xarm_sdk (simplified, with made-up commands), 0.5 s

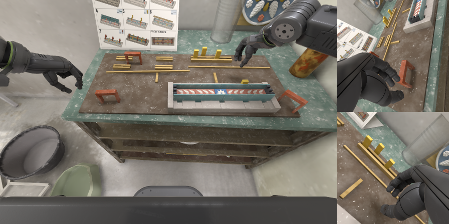R 576 -271 852, -2 2 -100, 100 9 -2, 23, tips 13 22 105, 20 57 106, 5 57 105, -9 34 56, -19 34 49. L 412 280 882, 0 0 -100, -70 71 0, 15, tips 12 -25 105, 20 -53 106, 5 -53 105, -9 -34 55, -18 -33 50. Base. Head 0 56. Camera 123 0 1183, 56 0 -83, 0 -100 0
right.set_servo_cartesian([575.6, -270.8, 851.6, -179.0, -1.3, 94.9])
right.set_gripper_position(243)
right.move_thumb(13.0, 21.6, 104.7)
right.move_index(20.1, 57.4, 105.6)
right.move_middle(5.3, 57.1, 105.2)
right.move_ring(-8.5, 33.6, 55.5)
right.move_little(-18.5, 33.8, 49.1)
left.set_servo_cartesian([412.0, 280.0, 882.0, 179.9, 0.0, -135.2])
left.set_gripper_position(160)
left.move_thumb(12.5, -25.4, 104.8)
left.move_index(20.1, -53.3, 105.8)
left.move_middle(5.3, -52.9, 105.2)
left.move_ring(-8.6, -34.2, 55.1)
left.move_little(-18.3, -32.6, 50.1)
base.move(0.0, 0.0, 0.0)
head.move(0.0, 56.1)

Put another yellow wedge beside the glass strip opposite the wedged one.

right.set_servo_cartesian([691.6, -238.3, 844.2, -180.0, -0.3, 89.9])
right.set_gripper_position(242)
right.move_thumb(12.8, 21.3, 104.5)
right.move_middle(5.3, 57.4, 105.2)
right.move_little(-18.4, 33.8, 49.2)
left.set_servo_cartesian([412.6, 280.0, 881.3, 179.9, -0.1, -135.2])
left.move_thumb(12.5, -25.0, 104.8)
left.move_index(20.1, -53.4, 105.8)
left.move_middle(5.3, -53.4, 105.2)
left.move_ring(-8.7, -34.3, 54.6)
left.move_little(-18.1, -32.6, 50.2)
head.move(0.0, 56.0)
